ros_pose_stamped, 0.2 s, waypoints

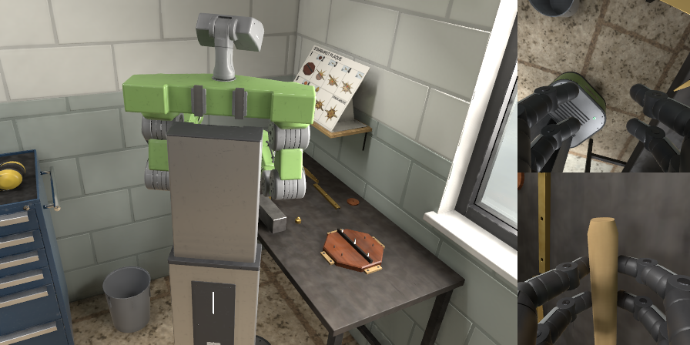R 520 -223 904, 12 -52 -85, -49 71 -51, 17, tips 18 -16 146, 18 17 146, -18 17 146, -18 -16 146. L 501 196 953, 0 0 -100, 74 -67 0, 45, tips 18 30 147, 18 -30 147, -18 -30 147, -18 31 147. Base. Camera -1154 -162 1864, 88 4 -48, 7 -100 5
right_pose: {position: {x: 0.5202, y: -0.2232, z: 0.9039}, orientation: {x: 0.259, y: -0.925, z: 0.278, w: 0.010}}
right_gripper: {position: 0.0167}
right_thumb: {thumb_x: 0.0184, thumb_y: -0.0158, thumb_z: 0.1457}
right_index: {index_x: 0.0184, index_y: 0.0169, index_z: 0.1456}
right_middle: {middle_x: -0.0184, middle_y: 0.0168, middle_z: 0.1458}
right_ring: {ring_x: -0.0184, ring_y: -0.0161, ring_z: 0.1458}
left_pose: {position: {x: 0.5012, y: 0.1962, z: 0.9528}, orientation: {x: 0.913, y: 0.407, z: 0.002, w: 0.000}}
left_gripper: {position: 0.0447}
left_thumb: {thumb_x: 0.0184, thumb_y: 0.0304, thumb_z: 0.1465}
left_index: {index_x: 0.0184, index_y: -0.0303, index_z: 0.1465}
left_middle: {middle_x: -0.0184, middle_y: -0.0303, middle_z: 0.1465}
left_ring: {ring_x: -0.0184, ring_y: 0.0305, ring_z: 0.1469}
base: {forward: 0.0000, left: 0.0000, turn_left: 0.000}

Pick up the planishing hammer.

right_pose: {position: {x: 0.5177, y: -0.2156, z: 0.9195}, orientation: {x: 0.268, y: -0.895, z: 0.358, w: 0.007}}
right_gripper: {position: 0.0024}
right_thumb: {thumb_x: 0.0184, thumb_y: 0.0182, thumb_z: 0.1256}
right_index: {index_x: 0.0184, index_y: -0.0293, index_z: 0.1136}
right_middle: {middle_x: -0.0184, middle_y: -0.0294, middle_z: 0.1136}
right_ring: {ring_x: -0.0184, ring_y: 0.0291, ring_z: 0.1140}
left_pose: {position: {x: 0.5014, y: 0.1964, z: 0.9527}, orientation: {x: 0.916, y: 0.401, z: 0.000, w: -0.001}}
left_gripper: {position: 0.0449}
left_thumb: {thumb_x: 0.0184, thumb_y: 0.0302, thumb_z: 0.1465}
left_index: {index_x: 0.0184, index_y: -0.0302, index_z: 0.1470}
left_middle: {middle_x: -0.0184, middle_y: -0.0302, middle_z: 0.1470}
left_ring: {ring_x: -0.0184, ring_y: 0.0308, ring_z: 0.1470}
base: {forward: 0.0004, left: 0.0000, turn_left: 0.000}
